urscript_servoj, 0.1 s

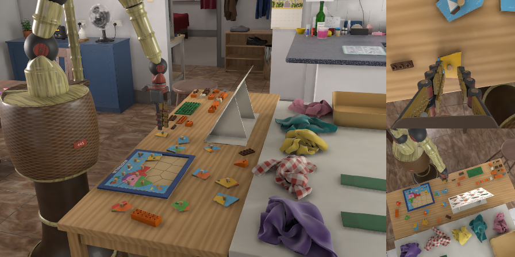R joints -57 20 47 95 0 18 44, 285 396 57, 0 0 -100, 24 -97 0, 25. Torso joints 307. Base. Camera 1470 -808 725, -59 71 -38, 78 63 -3
servoj([-0.9990, 0.3573, 0.8117, 1.6581, -0.0009, 0.3134, 0.7618])
rq_move(207)
set_torso([0.307])
set_base([0.000, 0.000, 0.0000])

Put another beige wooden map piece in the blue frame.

servoj([-1.0010, 0.3986, 0.8249, 1.6315, 0.0004, 0.2857, 0.7620])
set_base([0.000, 0.000, -0.0002])
